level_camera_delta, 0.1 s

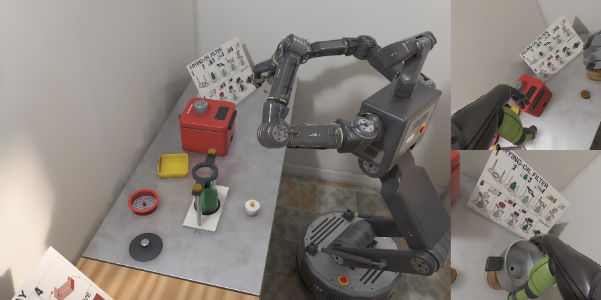R 256 884 1539, 1 100 -1, -71 1 70, 96, tips 17 -9 123, 21 111 120, 4 110 124, -13 105 122, -28 103 103. L 149 700 1195, -1 100 0, 77 1 -64, 44, tips 15 -17 124, 23 -77 125, 6 -76 125, -10 -41 66, -22 -40 59. Base. Camera 1049, 0 65 76, 100 0 0

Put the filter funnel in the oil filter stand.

R505445503501498500494t497529502i499481505m501481502r500494502l500500500 L501499499500500500501t500500500i501500500m499500500r500500500l500500500 B500500500
